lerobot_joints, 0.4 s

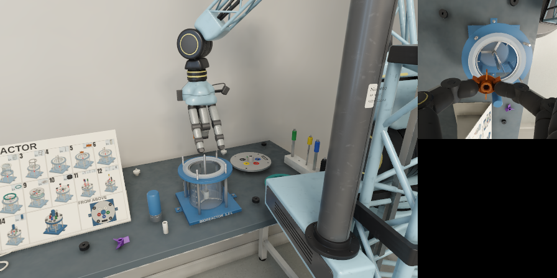R joints -6 11 47 121 -10 52 -128, 386 371 245, -1 0 -100, -99 -12 1, 23, tips 0 -25 158, 30 111 167, 0 20 160, -30 113 167. Torso joints 453. Base. Camera -378 473 535, 92 -15 -37, -18 -98 -4
{"j1.pos": -5.8, "j2.pos": 11.4, "j3.pos": 47.1, "j4.pos": 121.3, "j5.pos": -10.2, "j6.pos": 51.9, "j7.pos": -127.9, "grip.pos": 15, "thumb_x.pos": 0.0, "thumb_y.pos": -25.5, "thumb_z.pos": 157.7, "index_x.pos": 30.3, "index_y.pos": 111.3, "index_z.pos": 167.5, "middle_x.pos": 0.0, "middle_y.pos": 20.4, "middle_z.pos": 159.8, "ring_x.pos": -30.3, "ring_y.pos": 112.8, "ring_z.pos": 166.9, "t1.pos": 452.6, "forward.pos": 0.0, "left.pos": 0.0, "turn_left.pos": 0.0}

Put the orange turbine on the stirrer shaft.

{"j1.pos": -8.1, "j2.pos": 12.2, "j3.pos": 48.3, "j4.pos": 123.8, "j5.pos": -11.0, "j6.pos": 49.2, "j7.pos": -126.7, "grip.pos": 5, "thumb_x.pos": 0.0, "thumb_y.pos": -23.4, "thumb_z.pos": 156.7, "index_x.pos": 30.3, "index_y.pos": 111.0, "index_z.pos": 167.7, "middle_x.pos": 0.0, "middle_y.pos": 16.5, "middle_z.pos": 157.9, "ring_x.pos": -30.3, "ring_y.pos": 115.9, "ring_z.pos": 164.2, "t1.pos": 452.6, "forward.pos": 0.0, "left.pos": 0.0, "turn_left.pos": 0.0}
